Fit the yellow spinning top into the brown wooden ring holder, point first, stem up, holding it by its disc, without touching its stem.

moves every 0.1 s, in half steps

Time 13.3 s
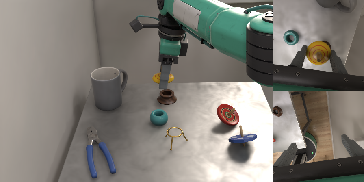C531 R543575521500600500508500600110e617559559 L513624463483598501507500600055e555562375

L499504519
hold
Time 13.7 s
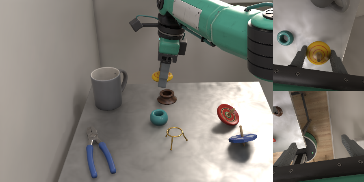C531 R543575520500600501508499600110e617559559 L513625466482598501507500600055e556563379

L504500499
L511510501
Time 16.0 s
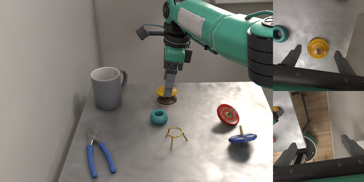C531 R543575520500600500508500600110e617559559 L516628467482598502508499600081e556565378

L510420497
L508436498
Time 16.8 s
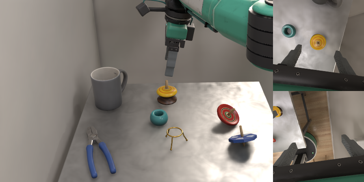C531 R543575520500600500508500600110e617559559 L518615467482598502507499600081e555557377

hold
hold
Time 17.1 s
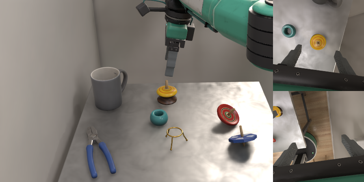C531 R543575520500600500508500600110e617559559 L518615467482598502507499600081e555557377

done
